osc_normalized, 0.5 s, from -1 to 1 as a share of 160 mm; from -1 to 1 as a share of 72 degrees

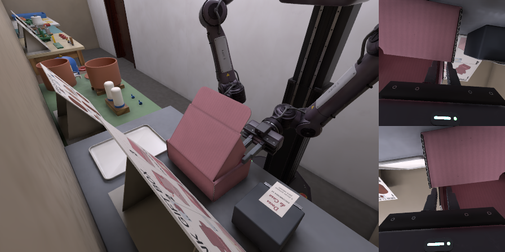R 509 -99 101, 97 -2 -23, 3 100 4, 20. L 510 105 101, 97 1 -23, -2 100 -5, 20. Base. Camera 877 341 510, -50 -64 -59, -78 62 -2

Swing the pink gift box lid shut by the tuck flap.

[-0.231, -0.015, 0.110, -0.019, -0.011, 0.045, 0.45, -0.249, -0.044, 0.104, 0.005, 0.013, -0.028, 0.51, 0.000, 0.000, 0.000]
